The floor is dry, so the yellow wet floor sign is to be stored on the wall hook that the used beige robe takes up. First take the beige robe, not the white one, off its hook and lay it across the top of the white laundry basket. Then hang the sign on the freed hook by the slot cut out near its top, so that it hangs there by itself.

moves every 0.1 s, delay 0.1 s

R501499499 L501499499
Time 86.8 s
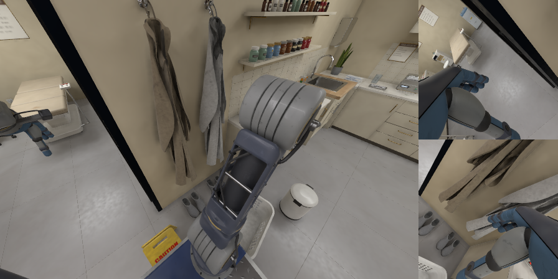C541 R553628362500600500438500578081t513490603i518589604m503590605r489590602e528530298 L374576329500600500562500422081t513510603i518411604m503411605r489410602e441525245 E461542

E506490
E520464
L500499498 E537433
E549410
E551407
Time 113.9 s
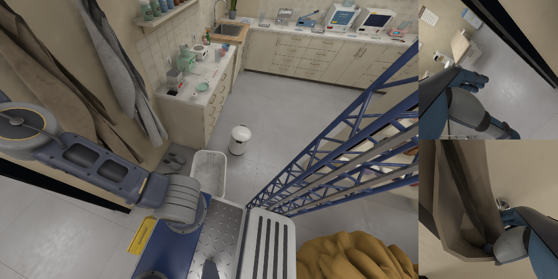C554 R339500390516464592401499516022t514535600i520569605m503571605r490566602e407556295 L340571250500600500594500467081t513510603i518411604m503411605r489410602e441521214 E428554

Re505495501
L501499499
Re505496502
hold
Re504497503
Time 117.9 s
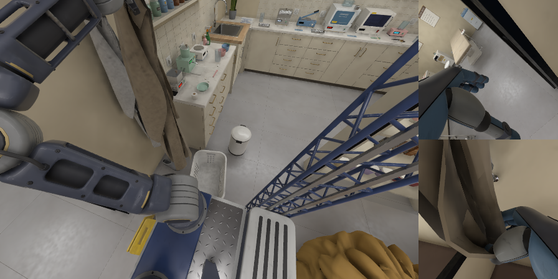C554 R445497401538463585409503541020t514536600i519568605m504569605r490565602e421539281 L340571250500600500594500467081t513510603i518411604m503411605r489410602e441521214 E429554

R556495502500507500500e516490513
R555495501500506500500e517489513
R555495501500506500500e519489513
R555495500501507500500t499512495i498484497e521489513
R555496499501507500500e522490512
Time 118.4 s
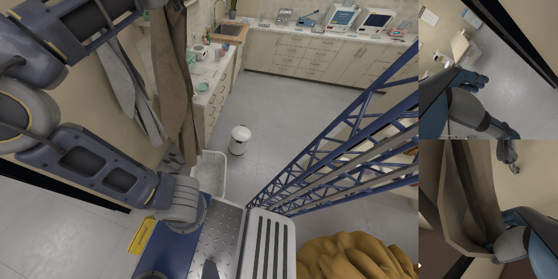C554 R474496401545463581413505550020t514536600i518568605m504569605r490565602e432532287 L340571250500600500594500467081t513510603i518411604m503411605r489410602e441521214 E429554

R555496498500507500500e523490511
R555495497500507500500e525490510
R555494496500507500500e527490509
R554495496500506500500e529490508
R554495494501506500500e531490506
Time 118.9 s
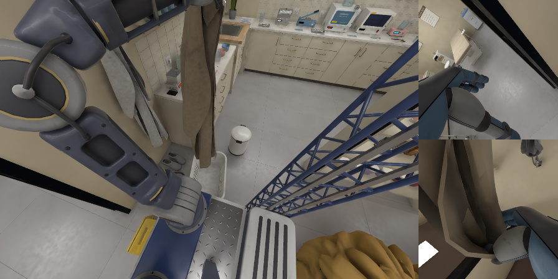C554 R503494400553463577419506559020t514536600i519568605m504569605r490565602e447526292 L339571250500600500594500467081t513510603i518411604m503411605r489410602e440521214 E429554

R555495493501507500500t498512495e532491504
R555496492500507500500e535491501
R554496492500506500500e538491498
R555496491500506501500e542492494
R550496491500506501500e540495492
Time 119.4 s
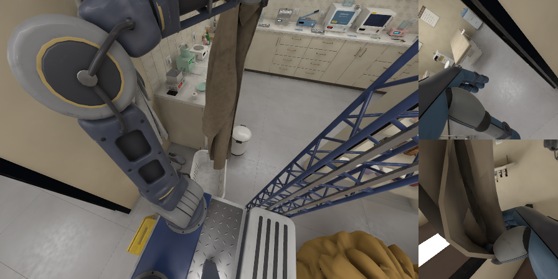C554 R535493395560463571426508567020t513536600i519568605m504569605r490565602e468521290 L339571250500600500594500467081t513510603i518411604m503411605r489410602e440521214 E429554

R540495491501505500500e528498498
R534495492501504500500e511502514
R535496493500505500500e504505527
R539497493500506500500e506507531
R539497492501506500500
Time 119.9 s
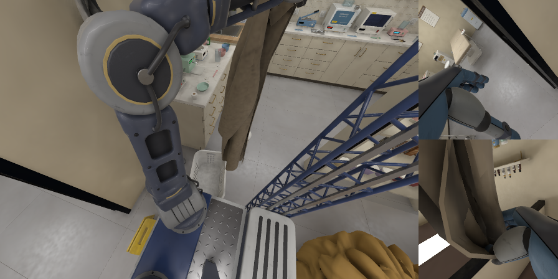C554 R555492391564462567431509572020t513536600i519568605m504569605r490565602e477523298 L339571250500600500594500467081t513510603i518411604m503411605r489410602e440521214 E429554

R535497492501506500500
R531496492501505500500
R529496492501504500500
R528497492501504500500
R528496493
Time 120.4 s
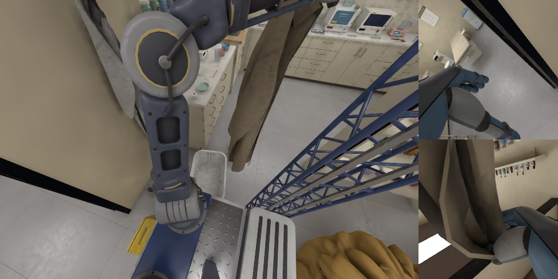C554 R571492387568461562436509576020t513536600i519568605m504569605r490565602e484526307 L339571250500600500594500467081t513510603i518411604m503411605r489410602e440521214 E429554

R527496492
R524497492
R519497494
R513497496
R507498497
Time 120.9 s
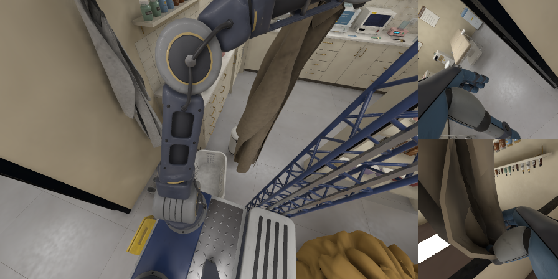C554 R581491385569461562436509577020t512536600i519567605m504569605r490565602e493530312 L339571250500600500594500467081t513510603i518411604m503411605r489410602e440521214 E429554

hold
R502497498
R502497499501499500500
hold
hold
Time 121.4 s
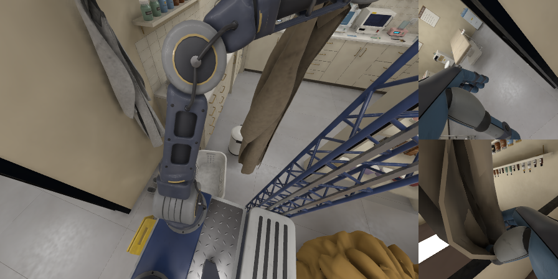C554 R582492384568461562436509576020t512536600i519567605m504569605r490565602e493530312 L339571250500600500594500467081t513510603i518411604m503411605r489410602e440521214 E429554

R501498499 L501500499
R501500498e500503501 L501502499
R501503498e501507502 L501505499e500506500
R501507499e502511502 L501508499e500510500
R501510500e502513501 L501511499e500513500
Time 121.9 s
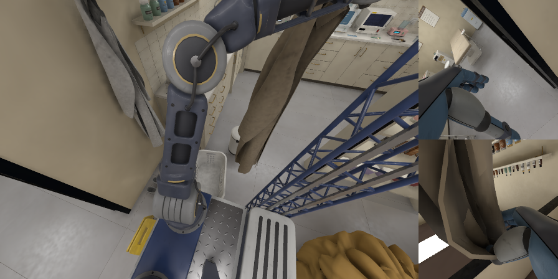C554 R582492384568461562436510576020t512536600i519567605m504569605r490565602e493530313 L339571250500600500594500467081t513510603i518411604m503411605r489410602e440521214 E429554

R502513499e502516500 L501515499e500516500
R502516498e502519500 L501518498e500519500
R501519499e501521500 L501520498e500521500
R501522499e500522500 L501523499e500521500
R501524499e499521500 L501526499e500521500
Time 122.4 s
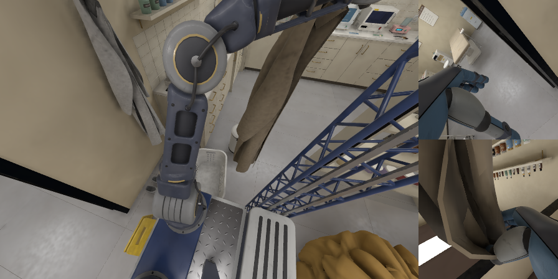C554 R582492384568461562436510576020t512536600i519567605m504569605r490565602e493531313 L339571250500600500594500467081t513510603i518411604m503411605r489410602e440522214 E429554

R501522499e500521500 L501524499e500521500
R501520499e501521501 L501522499e500521500
R502518498e502521501 L501520499e500521500
R502518499e502521500 L501519499e500521500
R501518499e501521500 L501519499e500521500
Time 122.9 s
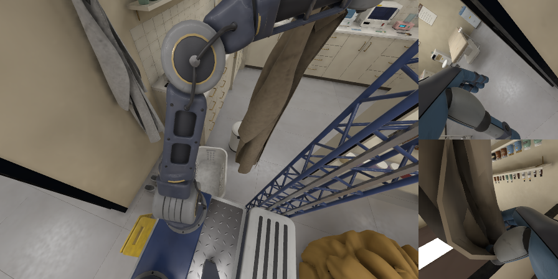C554 R582493384568461562436510576020t512536600i519567605m504569605r490565602e493531312 L339573250500600500594500467081t513510603i518411604m503411605r489410602e440522214 E429554

R501518499e501521501 L501520499e500521500
R501519499e501521501 L501521498e500521500
R501518499e501521500 L501520498e500521500
R501519499e501521500 L501520499e500521500
R501518498t501512495e502521500 L501519500e500521500
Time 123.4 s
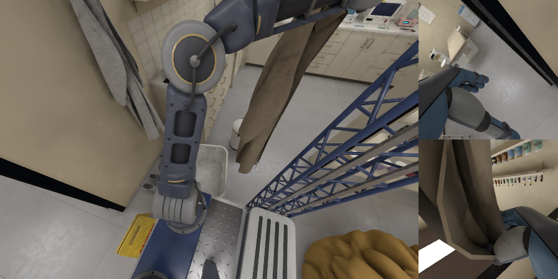C554 R582493384568461562436510576020t512536600i519567605m504569605r490565602e493530313 L339573250500600500594500467081t513510603i518411604m503411605r489410602e440521214 E429554

R501519499e501522501 L501520499e500521500
R501518499e502522501 L500520499e500521500
R502520499e502522500 L500521499e500521500
R502519498e502522500 L501521499e500521500
R501519499e501522500 L501521499e500521500
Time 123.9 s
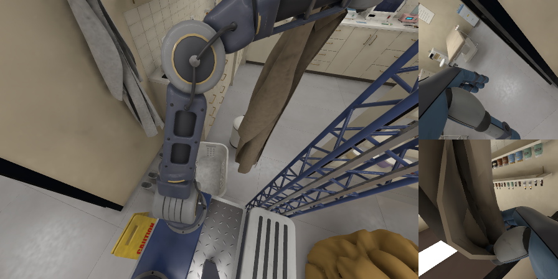C554 R582493384568461562436510576020t512536600i519567605m504569605r490565602e493531313 L339573250500600500594500467081t513510603i518411604m503411605r489410602e440522214 E429554

R501518499e501522500 L501520499e500521500
R501520499e501521500 L501521498e500521500
R501519499e501521500 L501520499e500521500
R501517499e502522501 L501519499e500521500
R502518499t502511495m500491497e502522501 L501520499e500521500
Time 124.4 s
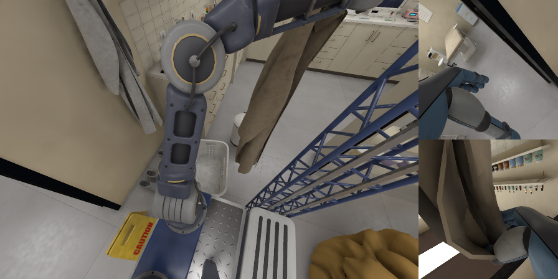C554 R582493384568461562436510576020t512536600i519567605m504569605r490565602e493531313 L339573251500600500594500467081t513510603i518411604m503411605r489410602e440522214 E429554

R502520499e501521500 L501522499e500521500
R501519499e501521500 L501520499e500521500
R501518499e501521500 L500519499e500521500
R501518499e501521501 L500520499e500521500
R501518499e501521501 L501521499e500521500
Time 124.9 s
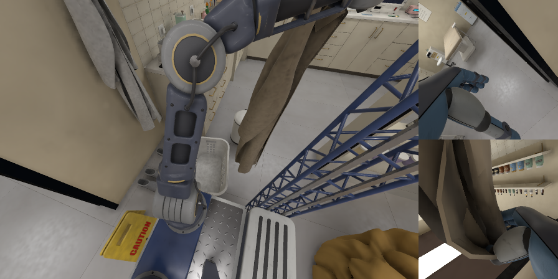C554 R582493384568461562436510576019t513536600i519567605m503569604r490565602e493531313 L339573250500600500594500467081t513510603i518411604m503411605r489410602e440522215 E429554

R501518499e501521500 L501520499e500521500
R501519499e501521500 L501520499e500521500
R501518499e501521500 L501519499e500521500
R501519499e501521500 L501521499e500521500
R501518499e501521500 L501520499e500521500
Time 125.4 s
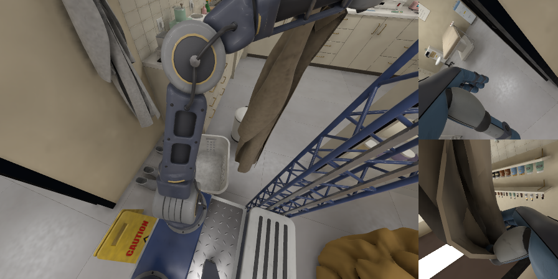C554 R582493384568461562436510576019t513536600i519567605m503569604r490565602e493531313 L339572250500600500594500467081t513510603i518411604m503411605r489410602e440522214 E429554

R501518499e502522501 L501520499e500521500
R501519499e501522501 L501520499e500521500
R502520499e501522500 L501521499e500521500
R501517499e502522500 L500519499e500521500
R501514499e503522501 L500516499e500521500
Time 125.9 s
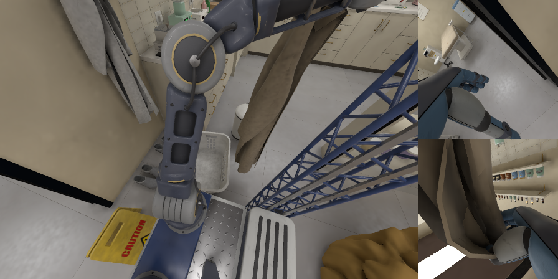C554 R582493384568461562436510576019t513536600i519567605m503569604r490565602e493531313 L339573250500600500594500467081t513510603i518411604m503411605r489410602e440522214 E429554

R501511499e503519501 L501512499e500518500
R502508499e503513500 L501509499e500512500
R501504499e501507500 L501506499e500507500
R501501499
hold
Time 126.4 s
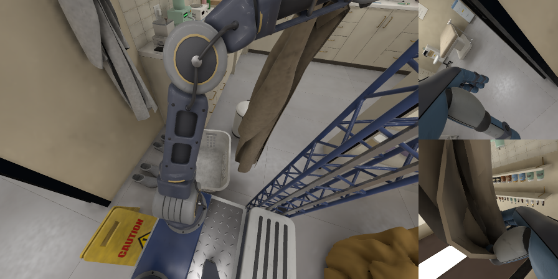C554 R582491384568461562436510576019t513536600i519567605m503569604r490565602e493530313 L339571250500600500594500467081t513510603i518411604m503411605r489410602e440521214 E428554

hold
hold
R492499500501499500500
R482500501501498500500
R469501503501498500500
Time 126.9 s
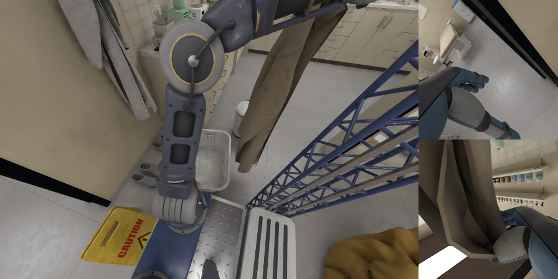C554 R577492385567461563435510575019t513536600i519567605m503569604r490565602e490528311 L339571250500600500594500467081t513510603i518411604m503411605r489410602e440521214 E429554

R460503504501498500500
R453504504501497500500e473483457
R451504504500497499500e489482437
R449504505500496499500
R448504506500495499500e528494428
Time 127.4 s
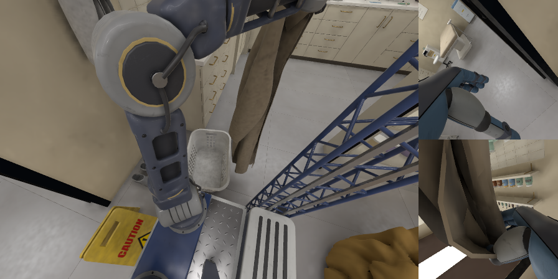C554 R551496389563460566432511572019t513536600i519567605m503569604r490565602e482520283 L339571250500600500594500467081t513510603i518411604m503411605r489410602e440521215 E429554

R448505506500495499500e530501445
R448503504500495498500e519503464
R448504504499495498500t500510496i497485497m501492498e509503478
R449504505499494497500e503502486
R452503505500494497500e499501492
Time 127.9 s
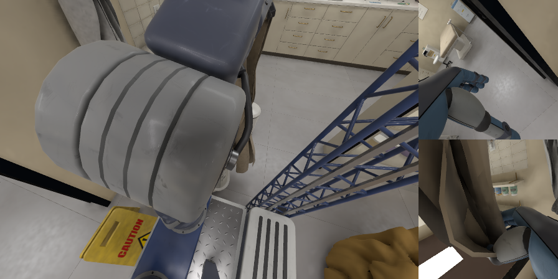C554 R522499392556459572427516566019t513536600i519566605m504569604r490565602e491521264 L339571250500600500594500467081t513510603i518411604m503411605r489410602e440521215 E429554

R457503504500494497500e497500495 L500499500
R468502503500495497500e497500497
R479500502500496498500e498500499
R490499501
R498499500500498500500
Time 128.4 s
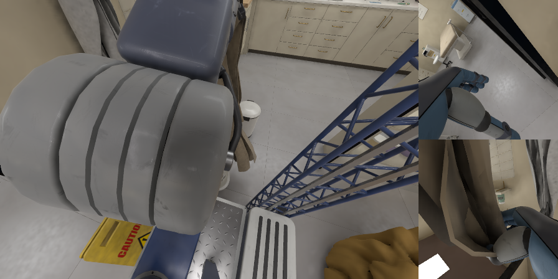C554 R509500394551458575424519562019t513536600i519566605m504569604r490565602e489521263 L339571250500600500594500467081t513510603i518411604m503411605r489410602e440521215 E429554

hold
R501498499
hold
hold
R501498499
R500498498
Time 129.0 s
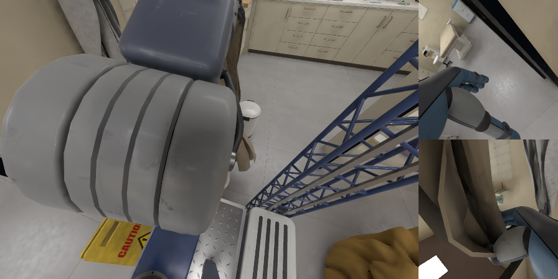C554 R509501394550459576424520561019t513536600i519566605m504569604r490565602e489521263 L339571251500600500594500467081t513510603i518411604m503411605r489410602e440521215 E429554

hold
hold
hold
R501499500 L501500499
R501502500e498504501 L501504499e500504500
R501507500e499510501 L501509499e500510500
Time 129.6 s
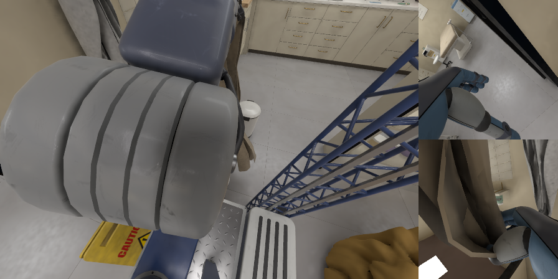C554 R509501394550459576423520561019t513536600i519566605m504569604r490565602e489521262 L339571250500600500594500467081t513510603i518411604m503411605r489410602e440521215 E429554

R502512499t499510496e500516500 L501514499e500516500
R502516499e500519500 L501518499e500519500
R501521499501501501500e498520500 L501522500e500521500
R501524500e498520500 L501525500e500521500
R501522500e498520501 L501524499e500521500
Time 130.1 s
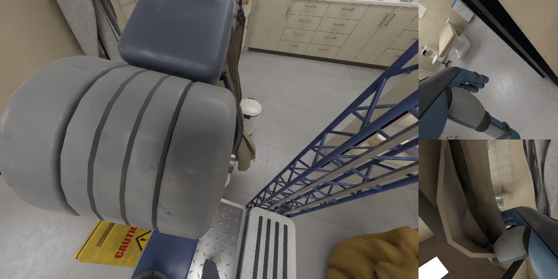C554 R509502394551459575424519562019t513536600i519566605m504569604r490565602e489521262 L339573251500600500594500467081t513510603i518411604m503411605r489410602e440521215 E429554

R501519499e499520501 L501521499e500521500
R501518499e499521500 L501519499e500521500
R502518499e500521501 L501519499e500521500
R501517500e500521501 L501518500e500521500
R501517500e500521501 L501519500e500521500
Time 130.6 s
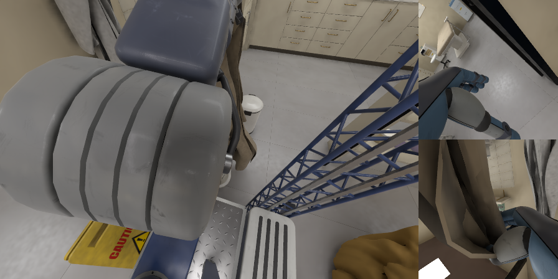C554 R509502394551459575424519562019t513536600i519566605m504569604r490565602e489521262 L339573250500600500594500467081t513510603i518411604m503411605r489410602e440521215 E429554

R501519500e499521501 L501521499e500521500
R502520499e499521500 L501522499e500521500
R501518499e500521500 L501519499e500521500
R501518499e500521500 L501519499e500521500
R501518500e499521501 L501519500e500521500
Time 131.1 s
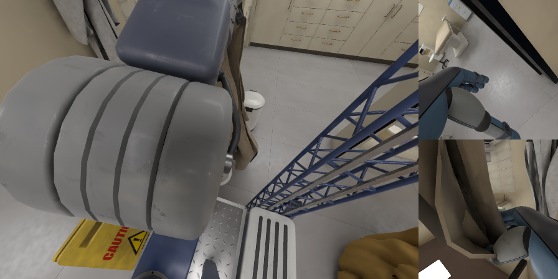C554 R509502393551459575424519562019t513536600i519566605m504569604r490565602e489521262 L339573250500600500594500467081t513510603i518411604m503411605r489410602e440521215 E429554

R501519500e499521501 L501520500e500521500
R501519500e499521501 L500520499e500521500
R501519499e499521500 L500521499e500521500
R501519499e500521500 L501520500e500521500
R501518499e500521500 L501519500e500521500
